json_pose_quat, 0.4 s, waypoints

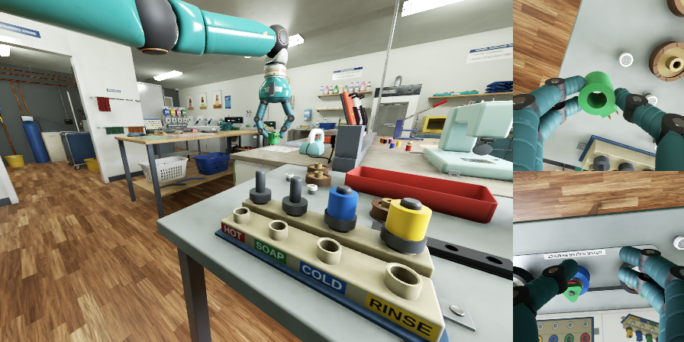R 406 -336 142, 1 0 -100, -15 99 -1, 40, tips 0 -29 146, 12 28 147, -12 28 146. L 572 417 152, 1 -1 -100, 51 -86 1, 26, tips 0 22 145, 12 -20 146, -12 -21 146. Base. Camera 172 68 186, 66 70 -28, 73 -68 0
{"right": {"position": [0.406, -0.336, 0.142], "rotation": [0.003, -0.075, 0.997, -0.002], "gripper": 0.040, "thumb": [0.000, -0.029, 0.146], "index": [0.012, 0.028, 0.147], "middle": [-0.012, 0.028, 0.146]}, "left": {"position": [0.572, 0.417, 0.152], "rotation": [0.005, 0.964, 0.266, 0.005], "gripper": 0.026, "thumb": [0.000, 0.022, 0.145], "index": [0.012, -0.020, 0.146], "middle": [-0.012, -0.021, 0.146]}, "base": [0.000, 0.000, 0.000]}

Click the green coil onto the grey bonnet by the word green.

{"right": {"position": [0.406, -0.336, 0.143], "middle": [-0.012, 0.027, 0.146]}, "left": {"position": [0.508, 0.345, 0.163], "rotation": [0.007, 0.833, 0.553, 0.000], "gripper": 0.012, "thumb": [0.000, 0.015, 0.143], "index": [0.012, -0.015, 0.145], "middle": [-0.012, -0.015, 0.144]}}
